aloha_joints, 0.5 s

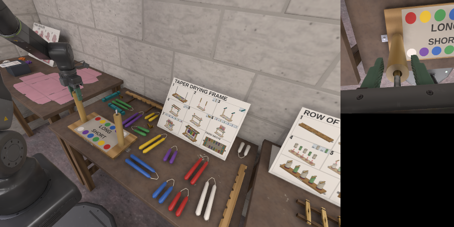R joints -43 34 95 0 51 43, 432 261 181, 0 0 -100, 1 -100 0, 46. Torso joints 448. Base. Camera 88 -502 649, 69 39 -61, 55 -83 8
[-0.755, 0.602, 1.654, -0.001, 0.891, 0.748, 0.42, 0.448, 0.000, 0.000, 0.000]

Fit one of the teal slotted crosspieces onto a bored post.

[-0.754, 0.512, 1.599, -0.001, 1.035, 0.747, 0.42, 0.448, 0.000, 0.000, 0.000]
